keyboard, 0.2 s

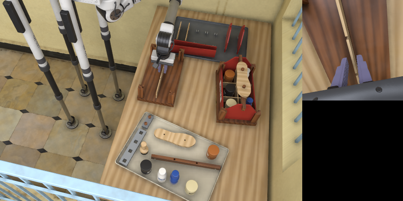R 57 1199 923, 0 100 0, -97 0 23, 19. Base. Camera 1279, 0 85 52, 100 0 0

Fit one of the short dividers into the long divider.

> d15 r18 w40
